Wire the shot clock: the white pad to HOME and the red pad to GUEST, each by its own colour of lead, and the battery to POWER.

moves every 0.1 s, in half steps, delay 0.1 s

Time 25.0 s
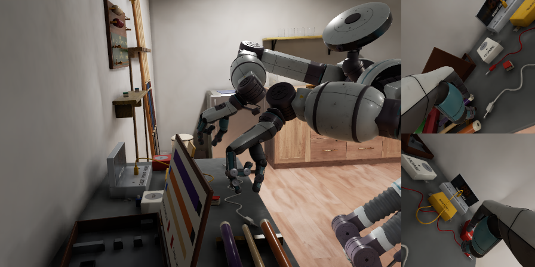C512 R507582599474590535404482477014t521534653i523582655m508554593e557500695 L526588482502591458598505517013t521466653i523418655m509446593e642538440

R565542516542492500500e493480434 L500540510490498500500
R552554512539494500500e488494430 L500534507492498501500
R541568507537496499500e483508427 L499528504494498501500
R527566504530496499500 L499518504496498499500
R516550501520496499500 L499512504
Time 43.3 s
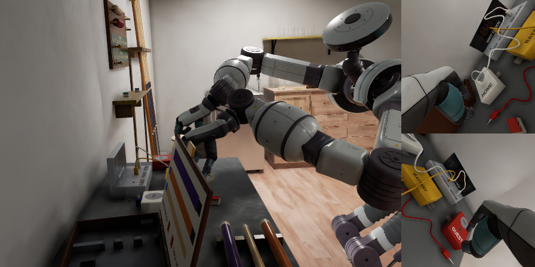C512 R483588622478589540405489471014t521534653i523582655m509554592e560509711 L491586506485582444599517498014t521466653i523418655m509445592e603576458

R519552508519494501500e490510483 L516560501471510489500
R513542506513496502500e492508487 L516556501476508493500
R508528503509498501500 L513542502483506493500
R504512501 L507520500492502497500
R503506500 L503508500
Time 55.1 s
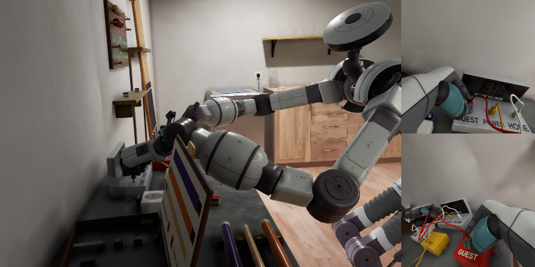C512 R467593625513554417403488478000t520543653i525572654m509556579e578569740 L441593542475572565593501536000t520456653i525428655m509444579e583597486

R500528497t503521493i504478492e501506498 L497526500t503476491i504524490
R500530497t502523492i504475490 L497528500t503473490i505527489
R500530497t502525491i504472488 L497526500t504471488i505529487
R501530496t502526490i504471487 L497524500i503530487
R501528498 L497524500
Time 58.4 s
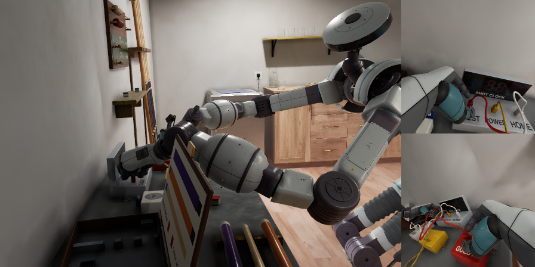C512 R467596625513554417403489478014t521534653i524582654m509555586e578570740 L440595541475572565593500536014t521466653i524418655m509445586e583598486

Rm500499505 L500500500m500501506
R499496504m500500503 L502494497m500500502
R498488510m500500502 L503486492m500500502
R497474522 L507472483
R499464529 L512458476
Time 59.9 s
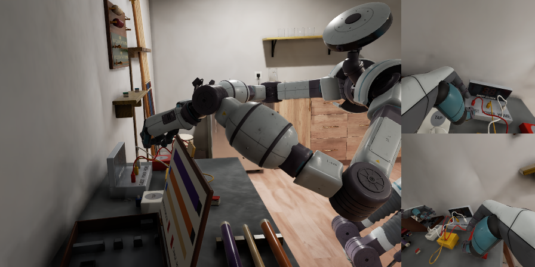C512 R485569638512554417403489478014t521534653i523582655m509554593e593553759 L463566532474572565593501536014t521466653i523418655m509446593e594587469

R500500500
hold
hold
hold
hold
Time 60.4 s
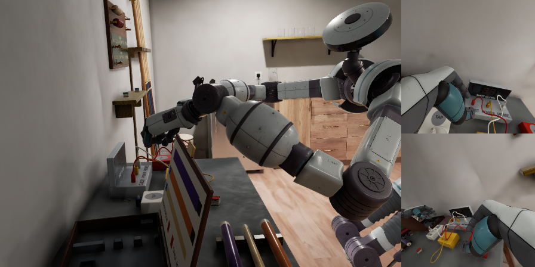C512 R485568638513554417403489478014t521534653i523582655m509554593e593553759 L463566532475572565593500536014t521466653i523418655m509446593e594587469

hold
hold
hold
hold
hold
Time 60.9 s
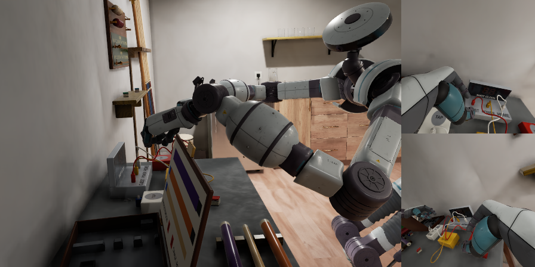C512 R485568638513554417403489478014t521534653i523582655m509554593e593553759 L463566532475572565593500536014t521466653i523418655m509446593e594587469

done
